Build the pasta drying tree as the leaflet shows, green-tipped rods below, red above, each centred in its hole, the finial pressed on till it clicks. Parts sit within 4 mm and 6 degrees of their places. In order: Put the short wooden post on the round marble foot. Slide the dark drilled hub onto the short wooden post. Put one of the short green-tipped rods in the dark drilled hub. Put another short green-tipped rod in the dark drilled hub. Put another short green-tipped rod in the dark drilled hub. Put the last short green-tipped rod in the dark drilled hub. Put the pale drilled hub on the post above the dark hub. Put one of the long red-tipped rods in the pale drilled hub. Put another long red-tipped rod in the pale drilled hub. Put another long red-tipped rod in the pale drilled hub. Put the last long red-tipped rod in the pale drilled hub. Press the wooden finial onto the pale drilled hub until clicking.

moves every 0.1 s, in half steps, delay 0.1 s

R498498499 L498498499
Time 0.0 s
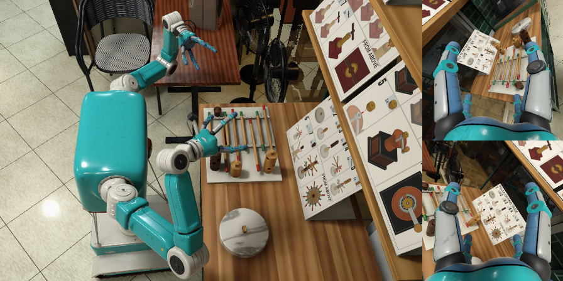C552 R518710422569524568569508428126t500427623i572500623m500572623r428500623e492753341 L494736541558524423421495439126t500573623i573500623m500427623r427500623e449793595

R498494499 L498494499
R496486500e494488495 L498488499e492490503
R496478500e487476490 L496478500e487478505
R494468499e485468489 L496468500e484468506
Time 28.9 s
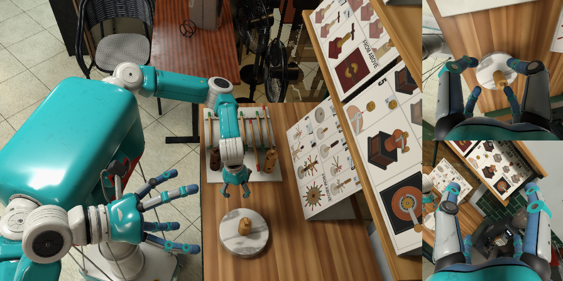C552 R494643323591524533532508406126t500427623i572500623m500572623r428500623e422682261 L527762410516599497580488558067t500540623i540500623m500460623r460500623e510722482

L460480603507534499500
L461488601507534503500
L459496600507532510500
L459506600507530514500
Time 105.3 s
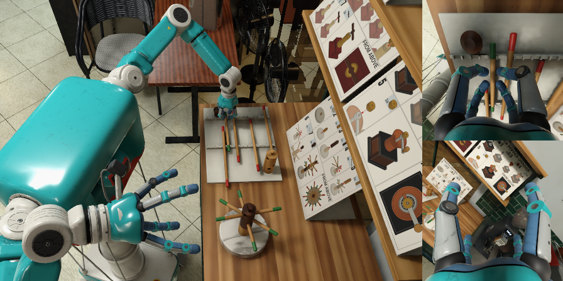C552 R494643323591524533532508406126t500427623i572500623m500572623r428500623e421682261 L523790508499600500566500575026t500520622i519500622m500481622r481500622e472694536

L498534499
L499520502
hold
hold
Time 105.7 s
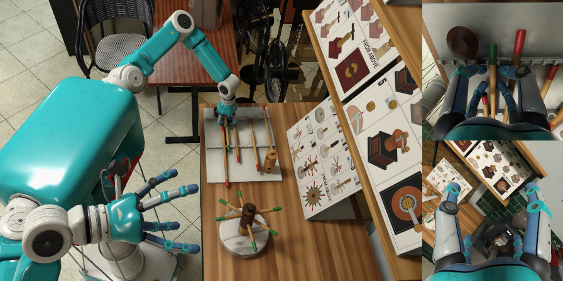C552 R494643323591524533532508406126t500427623i572500623m500572623r428500623e421682261 L523797508500600500566500575032t500523624i522500623m500478623r478500623e474697535

hold
L498496499t500494500i495500500m500505500r505500500
hold
L500496500t500494500i495500500m500505500r505500500
L500496500t500494500i495500500m500505500r505500500
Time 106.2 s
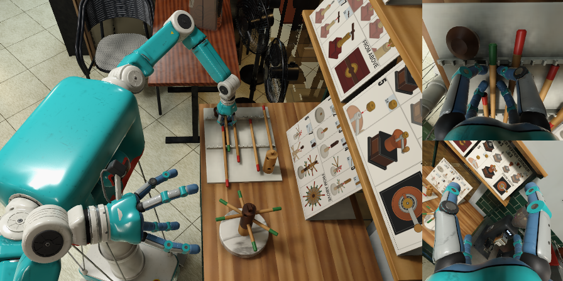C552 R493643323591524533532508406126t500427623i572500623m500572623r428500623e421682261 L523797507500600500566500575023t500518624i519500623m500481623r481500623e473697535

Lt500494500i495500500m500505500r505500500
Lt500499499i499500500m500505500r506500500
Lt500496498i495500498m500505498r504500498
Lt500489494i486500493m500513493r512500493
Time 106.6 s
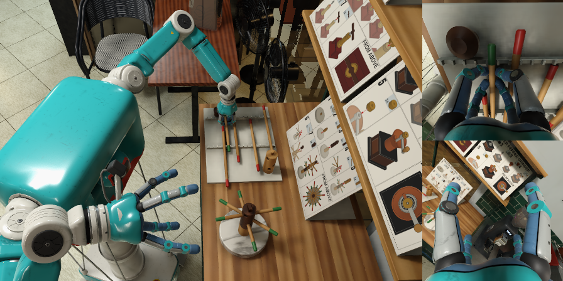C552 R493643323591524533532508406126t500427623i572500623m500572623r428500623e421682261 L523796507500600500566500575018t500515624i517500624m500484624r485500624e473697535

Lt500484491i478500487m500520487r520500487
Lt500483490i476500485m500522486r522500486
L500494500i478500486r520500487
L500482500i478500487m500521488r520500488
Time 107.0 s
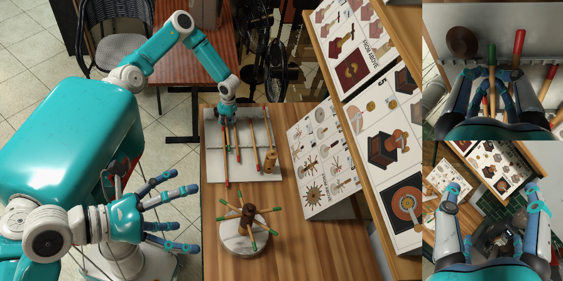C552 R493643323591524533532508406126t500427623i572500623m500572623r428500623e421682261 L523796507500600500566500575013t500513623i515500623m500486622r487500622e474697535

L500468500
L501460494501500498500
L506460483501502494500
L519462463502504486500
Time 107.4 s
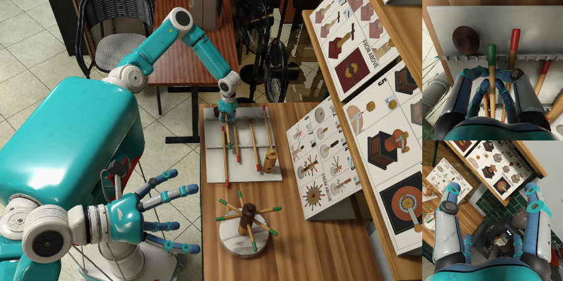C552 R493643323591524533532508406126t500427623i572500623m500572623r428500623e421682261 L523790506501600500566499575013t500513623i514500622m500486622r487500622e472693536

L532462440504508477500
L539462423504512471500
L541460415503514469500
L543458414501516468500
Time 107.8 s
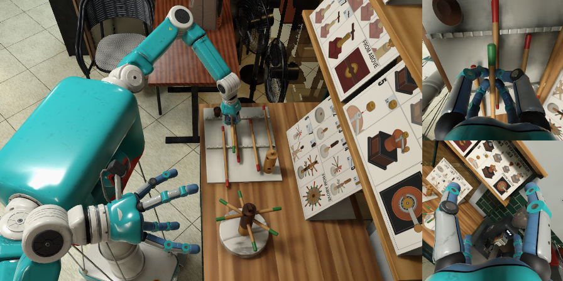C552 R493643323591524533532508406126t500427623i572500623m500572623r428500623e421682261 L531782493519598502570485570013t500513623i514500622m500486622r487500622e475694534

L542460416503518469500
L543460414502518470500
L543460414502520472500
L543460414501522474500
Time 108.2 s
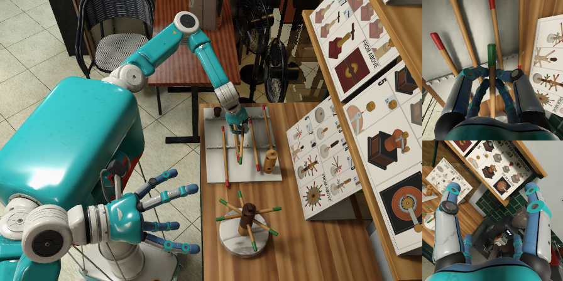C552 R493643323591524533532508406126t500427623i572500623m500572623r428500623e421682261 L540774474540592499573468560013t500513623i514500622m500486622r487500622e482698530

L542460416501522478500
L543460414500524480500
L543464414499524482500e544514461
L543466414495524487500
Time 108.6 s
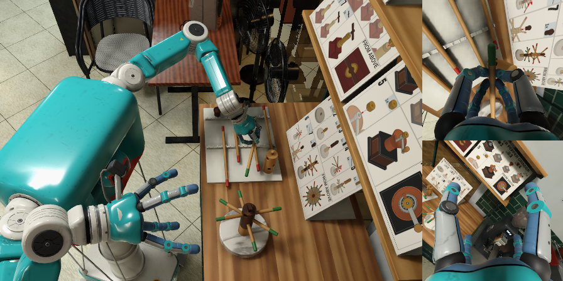C552 R493643323591524533532508406126t500427623i572500623m500572623r428500623e421682261 L550766455553584491577456547013t500513623i514500622m500486622r487500622e492703522

L545466415493524490500
L545468415492526494500
L542472416488526497500
L537478429488522501500
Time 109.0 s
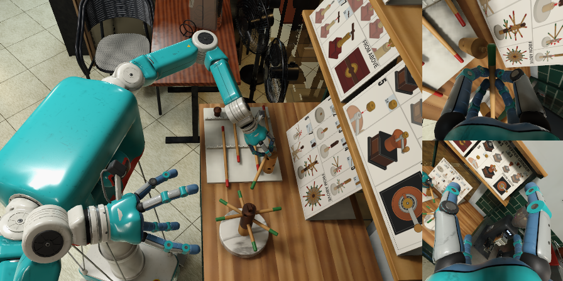C552 R493643323591524533532508406126t500427623i572500623m500572623r428500623e422682261 L560760437555580477582454535013t500513623i514500622m500486622r487500622e500705512

L529482445490516502500
L516488470493508501500t500485491m501521487
hold
hold
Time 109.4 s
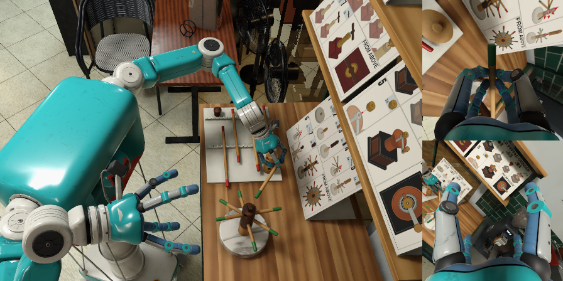C552 R494643323591524533532508406126t500427623i572500623m500572623r428500623e422682261 L565757426552579467585457529013t500513623i514500622m500486622r487500622e503706507

hold
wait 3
L497498501
hold
Li478501487m501521487r519501489
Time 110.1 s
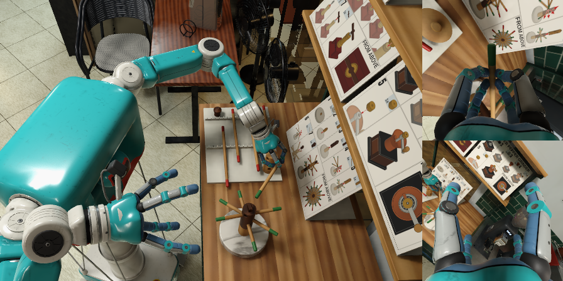C552 R494643323591524533532508406126t500427623i572500623m500572623r428500623e422682261 L565757426552579467585457529013t500513623i514500622m500486622r487500622e503706508

Li478501487m501521487r519501489
Li478501487m501521487r519501489
L498498499i478501487m501521487r519501489
L496500494i478501487m501521487r519501489
L495500491i478501487m501521487r519501489
L495500491i478501487m501521487r519501489
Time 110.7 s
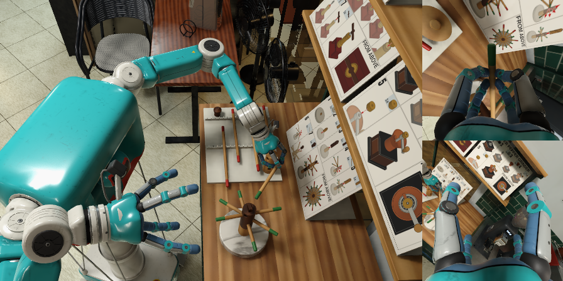C552 R494643323591524533532508406126t500427623i572500623m500572623r428500623e422682261 L564758425552579467585457530013t500513623i514500622m500486622r487500622e503706507

L495500491503500499500i478501487m502521487r519501489
L495500491i478501487m502521487r519501489
L496500489i478501487m502521487r519501489
L496500489i478501487m502521487r519501489
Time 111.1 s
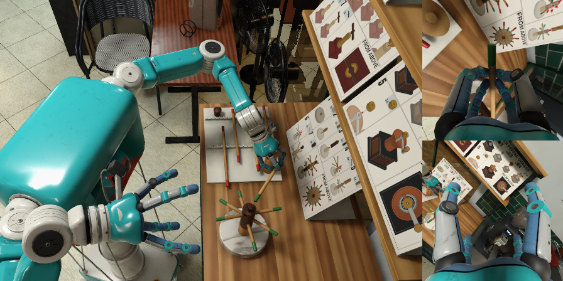C552 R494643323591524533532508406126t500427623i572500623m500572623r428500623e422682261 L564758423552579468585456529013t500513623i514500622m500486622r487500622e504707505

L495500491i478501487m502521487r519501489
L493500490501500498500i478501487m502521487r519501489
L493498490i478501487m502521487r519501489
L493498490i478501487m502521487r519501489
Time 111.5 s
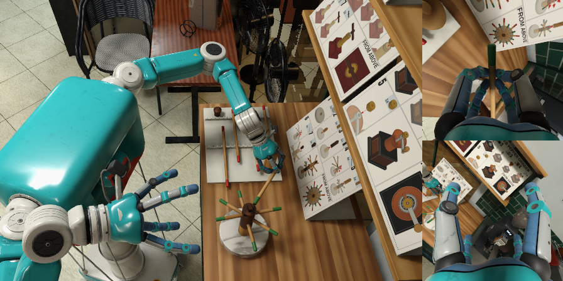C552 R494643323591524533532508406126t500427623i572500623m500572623r428500623e422682261 L563759421552579468585455529013t500513623i514500622m500486622r487500622e505708504

L493498492i478501487m502521487r519501489
L493498492i478501487m502521487r519501489
L493496492i478501487m502521487r519501489
L492496490i478501487m502521487r519501489
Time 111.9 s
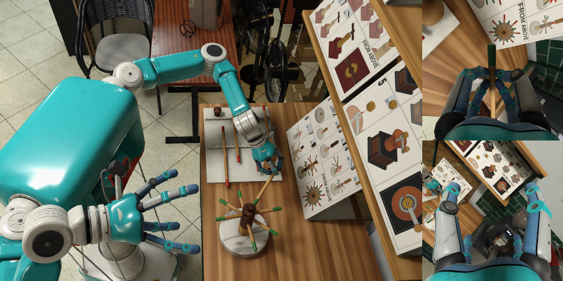C552 R494643323591524533532508406126t500427623i572500623m500572623r428500623e422682261 L562759419552579468585455529013t500513623i514500622m500486622r487500622e505708503

L492496490i478501487m502521487r519501489
L493498492i478501487m502521487r519501489
L493498492i478501487m502521487r519501489
L493498492t501485492i478501487m502521487r519501489
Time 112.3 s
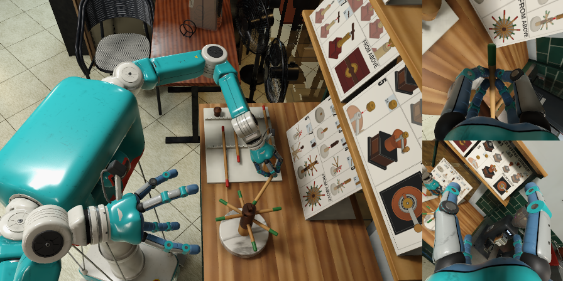C552 R494643323591524533532508406126t500427623i572500623m500572623r428500623e422682261 L560759417552579468585455529013t500513623i514500622m500486622r487500622e506709502

L493496490i478501487m502521487r519501489
L493496490i478501487m502521487r519501489
L494498493i478501487m502521487r519501489
Li478501487m502521487r519501489
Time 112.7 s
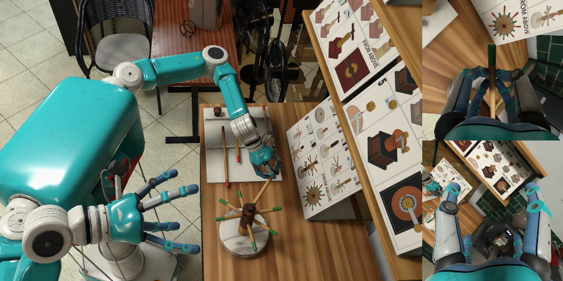C552 R494643323591524533532508406126t500427623i572500623m500572623r428500623e422682261 L559759415552579468585455529013t500513623i514500622m500486622r487500622e507709500

L497498501i478501487m502521487r519501489
Li478501487m502521487r519501489
Li478501487m502521487r519501489
L493496492t500484491r521500488
L483496475
L474496460
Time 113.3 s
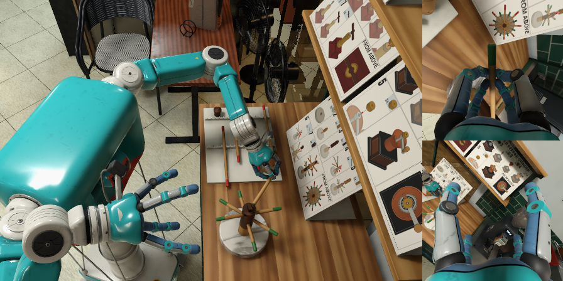C552 R494643323591524533532508406126t500427623i572500623m500572623r428500623e422682261 L558759414552579468585455529013t500512623i514500622m500486622r487500622e507709499

L470498454
L468498455
L468496455
L470496454
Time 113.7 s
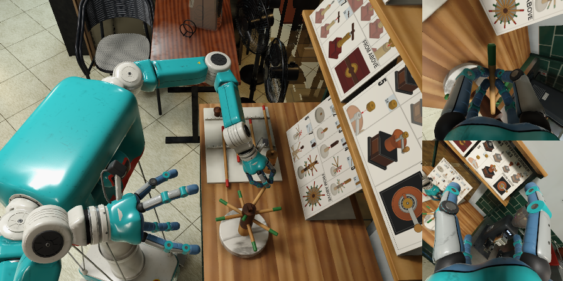C552 R494643323591524533532508406126t500427623i572500623m500572623r428500623e422682261 L552759405552579468585455529013t500512623i514500623m500486622r487500622e510711492

L470498454
L471498456
L473496462
L480496471
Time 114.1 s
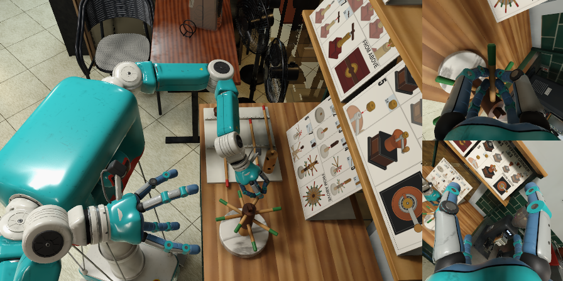C552 R494643323591524533532508406126t500427623i572500623m500572623r428500623e422682261 L546759395552579468585455529013t500512623i514500623m500486622r487500622e512713484

hold
hold
L499498502
hold
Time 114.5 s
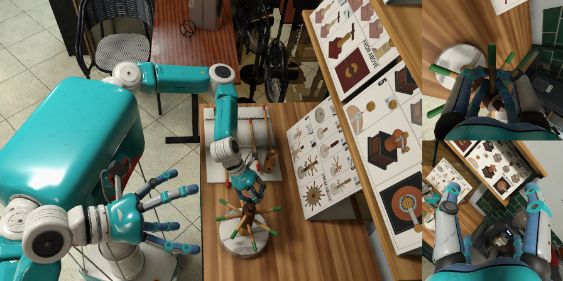C552 R494643323591524533532508406126t500427623i572500623m500572623r428500623e422682261 L544759392552579468585455529013t500512623i514500622m500486622r487500622e512713482

Lt500492496i488500495m500511495r511500495
Lt500500499i499500500m500501500r501500500
Lt500501500i501500500m500499500r499500500
Lt500502499i502500499m500498499r498500499
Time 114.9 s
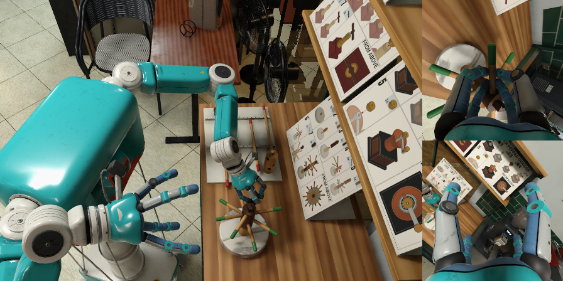C552 R493643323591524533532508406126t500427623i572500623m500572623r428500623e422682261 L544759392552579468585455529017t500514623i516500624m500484623r485500623e512713482

Lt500503500i503500499m500497499r497500499
Lt500509500i508500500m500492500r492500500
Lt500519500i518500500m500481500r482500500
Lt500523499i523500500m500476500r476500500
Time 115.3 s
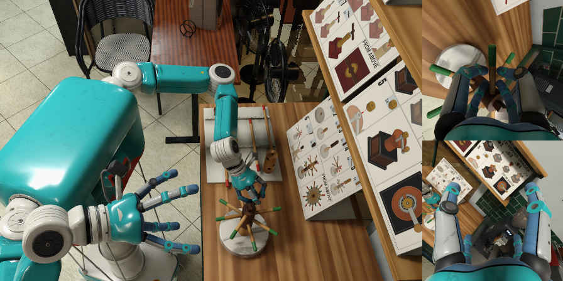C552 R494643323591524533532508406126t500427623i572500623m500572623r428500623e422682261 L544759392552579468585456529035t500524623i524500623m500476623r477500623e512713482

Lt500516500i517500500m500483500r482500500
Li509500500
hold
hold
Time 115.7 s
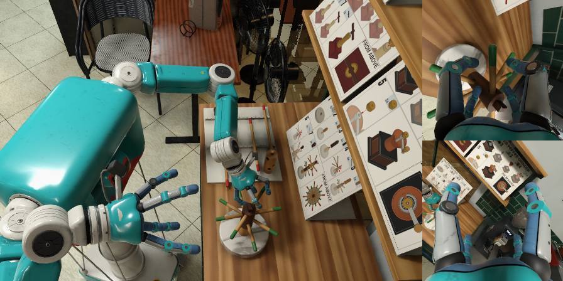C552 R494643323591524533532508406126t500427623i572500623m500572623r428500623e422682261 L544759392552579468585455529067t500540623i540500623m500459623r460500623e512713482

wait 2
L497488512
L494474528
L495464544
L503464556499498502500
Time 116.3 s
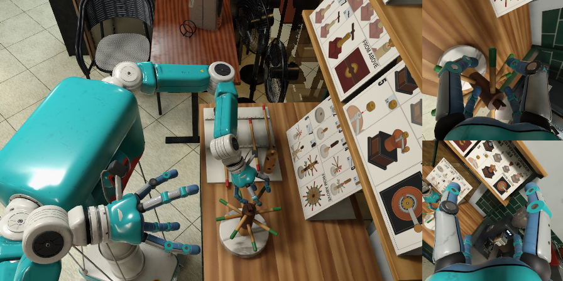C552 R494643323591524533532508406126t500427623i572500623m500572623r428500623e422682261 L544756396552579468585455529067t500540623i540500623m500459623r460500623e511711487

L512472560497490507500
L518482558495480515500
L519488555493474521500
L522494554494470524500
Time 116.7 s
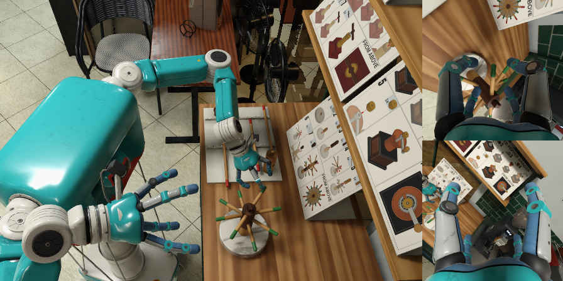C552 R494643323591524533532508406126t500427623i572500623m500572623r428500623e422682261 L547751409549582471585463538067t500540623i540500623m500459623r460500623e509707497

L522498554496470524500
L523502552496470524500
L523506552496468523500
L523508552499468522500
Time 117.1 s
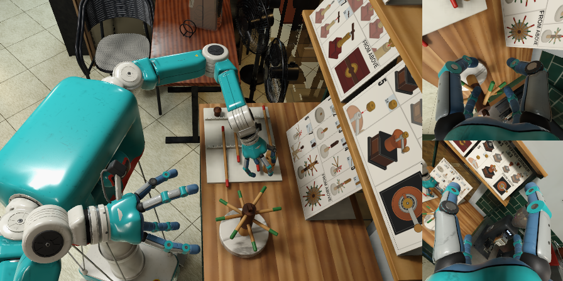C552 R494643323591524533532508406126t500427623i572500623m500572623r428500623e422682261 L552752420540589478579480558067t500540623i540500623m500459623r460500623e507706501

L522512554500470524500
L524514553502470525500
L525518555505470524500
L525520555506470525500
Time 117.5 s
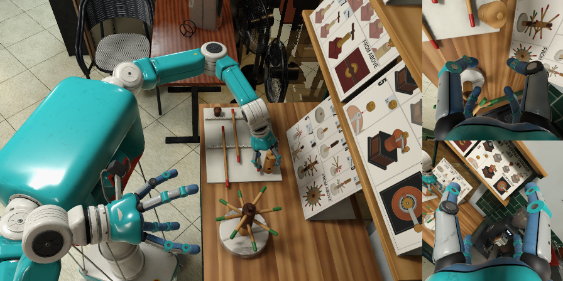C552 R493643323591524533532508406126t500427623i572500623m500572623r428500623e422682261 L557755432527595486566492575067t500540623i540500623m500459623r460500623e506706502

L525524555507472527500
L525526555509476528500
L523528552510480526500
L520524544507484523500
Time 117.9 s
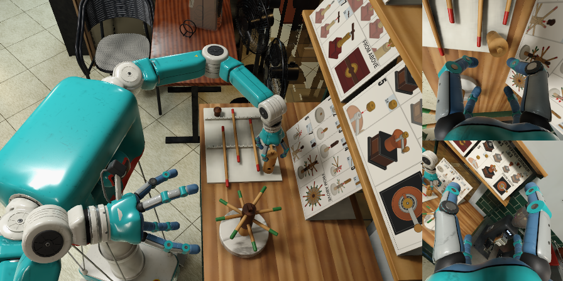C552 R494643323591524533532508406126t500427623i572500623m500572623r428500623e422682261 L563761444509599496551499586067t500540623i540500623m500459623r460500623e508707498

L513516530506490516500
hold
L501498503
hold
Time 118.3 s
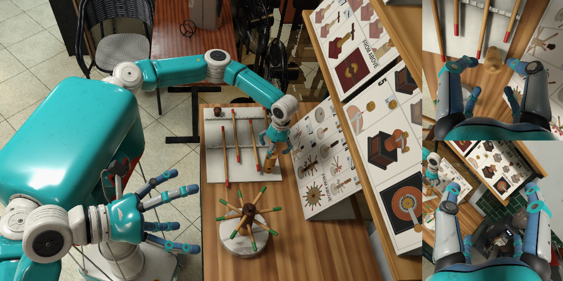C552 R494643323591524533532508406126t500427623i572500623m500572623r428500623e422682261 L565764449500600500546500589067t500540623i540500623m500459623r460500623e509708495

hold
L497510501500492500500t500495500i495500500m500505501r505500501
L499526502501484498500
L499546502501484498500t500498500i497500500m500503500r503500500
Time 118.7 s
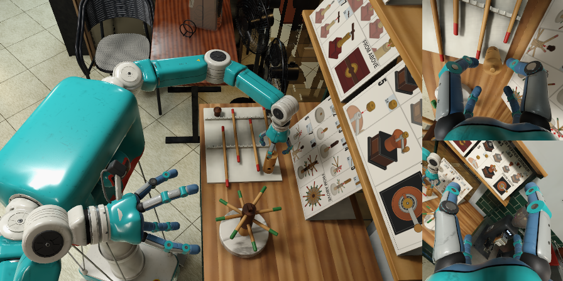C552 R493643323591524533532508406126t500427623i572500623m500572623r428500623e422682261 L565767449500600500541500591061t500537623i538500623m500462623r463500623e509710495

L499558502500488500500t500492498i489500498m500511498r511500498
L497558501t500499500i499500500m500501500r501500500
L500546500
L498526499
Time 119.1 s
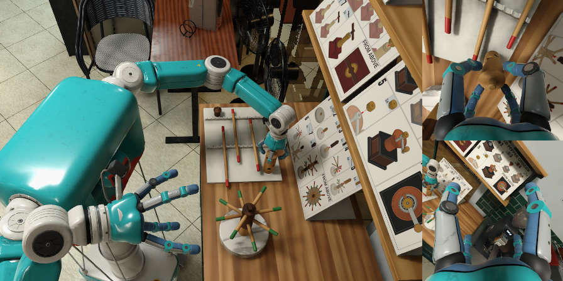C552 R494643323591524533532508406126t500427623i572500623m500572623r428500623e422682261 L565779449500600500536500593054t500534623i534500623m500466623r466500623e509716493

Lr498500500
Lt500501500
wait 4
L500494500
hold
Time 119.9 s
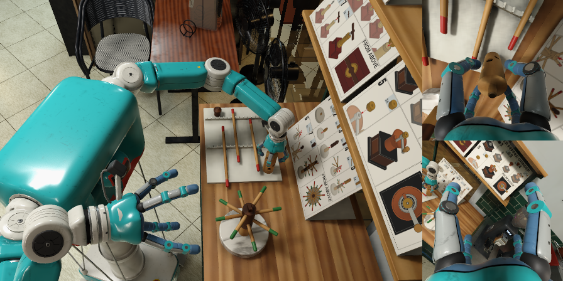C552 R494643323591524533532508406126t500427623i572500623m500572623r428500623e422682261 L565780449500600500536500593058t500536623i535500623m500465623r465500623e508716493

hold
hold
Lt500495500i495500500m500505500r505500500
hold
Lt500495500i495500500m500505500r505500500
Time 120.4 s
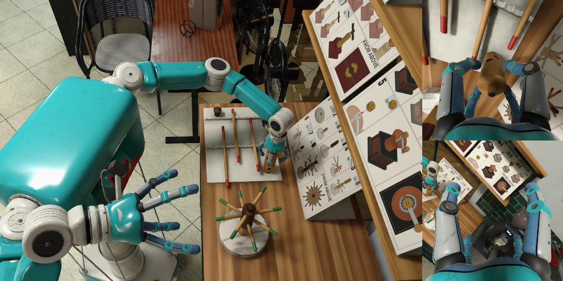C552 R494643323591524533532508406126t500427623i572500623m500572623r428500623e422682261 L565780449500600500536500593051t500532623i532500623m500468623r468500623e508716493

Lt500495500i495500500m500505500r505500500
Lt500495500i495500500m500505500r505500500
Lt500495500i495500500m500505500r505500500
Lt500495500i495500500m500505500r505500500
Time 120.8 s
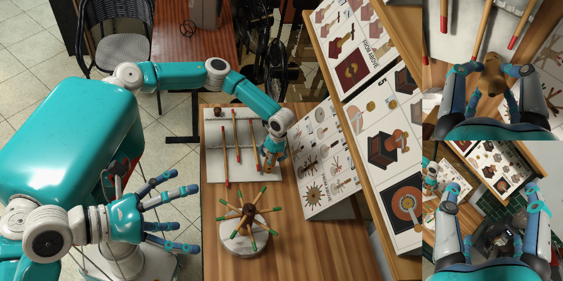C552 R494643323591524533532508406126t500427623i572500623m500572623r428500623e422682261 L565780449500600500536500593041t500527623i528500623m500472623r473500623e509716493

Lt500500499i501500500m500501500r502500500
Lt500493497i490500496m500510496r509500496
Lt500486494i480500492m500520492r518500492
Li481500492m500519492
Li482500493
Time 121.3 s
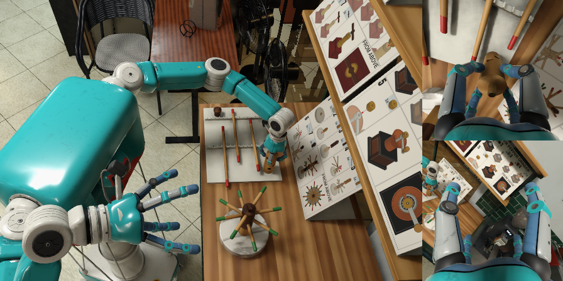C552 R494643323591524533532508406126t500427623i572500623m500572623r428500623e422682261 L565780449500600500536500593038t500526623i526500623m500474623r475500623e508716493

hold
hold
L497478501e503484503
L498456499499498497500
L496444494497498497500
